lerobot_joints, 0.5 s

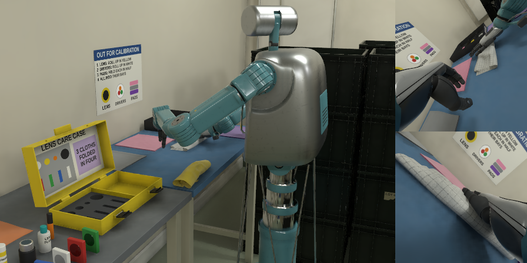R joints 47 48 -88 103 -20 -56 100, 504 -220 785, 38 0 -92, 92 -1 38, 29, tips 55 104 75, 27 143 97, 4 153 102. L joints 54 32 -63 92 64 -41 -11, 530 40 887, 13 -22 -97, -51 82 -26, 40, tips 15 -19 124, 21 -74 125, 4 -74 125. Torso joints 325. Base. Camera -378 1782 1462, 38 -89 -26, -92 -39 1
{"right_j1.pos": 47.0, "right_j2.pos": 48.4, "right_j3.pos": -87.6, "right_j4.pos": 103.4, "right_j5.pos": -20.5, "right_j6.pos": -56.3, "right_j7.pos": 100.4, "right_grip.pos": 31, "right_thumb_x.pos": 55.3, "right_thumb_y.pos": 103.8, "right_thumb_z.pos": 74.9, "right_index_x.pos": 26.6, "right_index_y.pos": 143.0, "right_index_z.pos": 96.8, "right_middle_x.pos": 4.3, "right_middle_y.pos": 153.3, "right_middle_z.pos": 102.2, "left_j1.pos": 54.3, "left_j2.pos": 31.7, "left_j3.pos": -62.9, "left_j4.pos": 91.8, "left_j5.pos": 64.3, "left_j6.pos": -41.1, "left_j7.pos": -11.4, "left_grip.pos": 42, "left_thumb_x.pos": 14.8, "left_thumb_y.pos": -19.1, "left_thumb_z.pos": 124.2, "left_index_x.pos": 21.1, "left_index_y.pos": -74.1, "left_index_z.pos": 125.2, "left_middle_x.pos": 4.2, "left_middle_y.pos": -74.1, "left_middle_z.pos": 125.0, "t1.pos": 325.3, "forward.pos": 0.0, "left.pos": 0.0, "turn_left.pos": 0.0}

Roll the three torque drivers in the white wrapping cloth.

{"right_j1.pos": 47.0, "right_j2.pos": 48.0, "right_j3.pos": -87.7, "right_j4.pos": 102.8, "right_j5.pos": -20.2, "right_j6.pos": -56.4, "right_j7.pos": 100.1, "right_grip.pos": 32, "right_thumb_x.pos": 56.3, "right_thumb_y.pos": 102.8, "right_thumb_z.pos": 75.9, "right_index_x.pos": 26.5, "right_index_y.pos": 143.1, "right_index_z.pos": 97.1, "right_middle_x.pos": 4.3, "right_middle_y.pos": 153.2, "right_middle_z.pos": 102.3, "left_j1.pos": 54.4, "left_j2.pos": 31.6, "left_j3.pos": -62.9, "left_j4.pos": 91.7, "left_j5.pos": 64.4, "left_j6.pos": -41.1, "left_j7.pos": -11.5, "left_grip.pos": 42, "left_thumb_x.pos": 14.9, "left_thumb_y.pos": -18.9, "left_thumb_z.pos": 124.2, "left_index_x.pos": 21.1, "left_index_y.pos": -74.1, "left_index_z.pos": 125.2, "left_middle_x.pos": 4.2, "left_middle_y.pos": -74.2, "left_middle_z.pos": 125.0, "t1.pos": 325.1, "forward.pos": -0.2, "left.pos": -0.1, "turn_left.pos": 0.0}
